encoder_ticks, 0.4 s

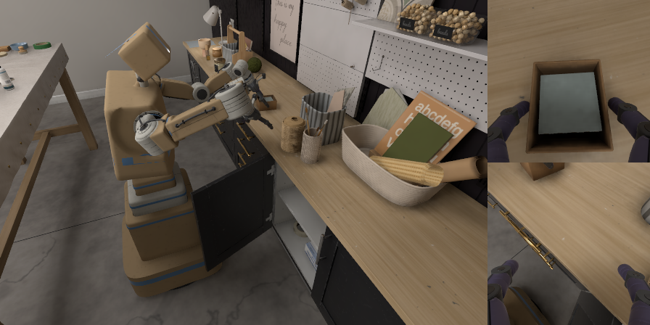R joints 126 22 -111 106 -45 -6 -136, 519 -54 785, 46 42 -78, 67 -74 0, 126, tips 0 -72 146, 0 71 146. L joints 73 -1 6 59 -56 -87 131, 680 213 761, 56 -11 -82, -20 -98 -1, 98, tips 0 58 146, 0 -57 147. Torso joints 244. Camera 76 -1112 1428, 26 75 -60, 94 -35 -3
3478,2300,788,3250,1539,1985,502,126,0,-72,146,0,71,146,2873,2039,2117,2715,1416,1061,3535,98,0,58,146,0,-57,147,244

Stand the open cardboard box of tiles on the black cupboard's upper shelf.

3478,2300,788,3250,1539,1985,502,126,0,-72,146,0,71,147,2869,2051,2094,2704,1436,1092,3528,88,0,53,146,0,-50,147,244
